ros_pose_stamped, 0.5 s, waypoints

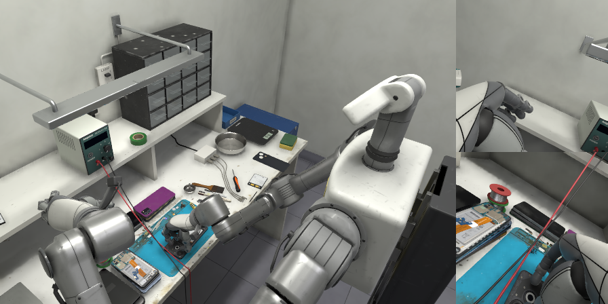R 529 160 19, 1 14 -99, 100 9 2, 15, tips 16 28 122, 18 71 124, 7 47 80, -11 43 71. L 575 405 395, 52 -64 -57, -81 -59 -8, 104, tips 9 10 133, 25 -112 135, 7 -113 135, -11 -113 131. Camera -2 705 964, 44 -68 -59, -82 -57 5
right_pose: {position: {x: 0.5294, y: 0.1599, z: 0.0195}, orientation: {x: -0.674, y: -0.736, z: -0.052, w: 0.044}}
right_gripper: {position: 0.0148}
right_thumb: {thumb_x: 0.0160, thumb_y: 0.0279, thumb_z: 0.1220}
right_index: {index_x: 0.0177, index_y: 0.0710, index_z: 0.1237}
right_middle: {middle_x: 0.0071, middle_y: 0.0469, middle_z: 0.0803}
right_ring: {ring_x: -0.0107, ring_y: 0.0433, ring_z: 0.0714}
left_pose: {position: {x: 0.5754, y: 0.4048, z: 0.3951}, orientation: {x: 0.780, y: -0.419, z: 0.429, w: 0.178}}
left_gripper: {position: 0.1037}
left_thumb: {thumb_x: 0.0088, thumb_y: 0.0099, thumb_z: 0.1331}
left_index: {index_x: 0.0249, index_y: -0.1125, index_z: 0.1348}
left_middle: {middle_x: 0.0065, middle_y: -0.1125, middle_z: 0.1353}
left_ring: {ring_x: -0.0113, ring_y: -0.1132, ring_z: 0.1313}

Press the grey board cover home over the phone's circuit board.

right_pose: {position: {x: 0.5292, y: 0.1593, z: 0.0103}, orientation: {x: -0.674, y: -0.736, z: -0.052, w: 0.043}}
right_gripper: {position: 0.0116}
right_thumb: {thumb_x: 0.0159, thumb_y: 0.0313, thumb_z: 0.1220}
right_index: {index_x: 0.0178, index_y: 0.0703, index_z: 0.1233}
right_middle: {middle_x: 0.0061, middle_y: 0.0469, middle_z: 0.0803}
right_ring: {ring_x: -0.0107, ring_y: 0.0433, ring_z: 0.0715}
left_pose: {position: {x: 0.5752, y: 0.4045, z: 0.3953}, orientation: {x: 0.780, y: -0.419, z: 0.429, w: 0.178}}
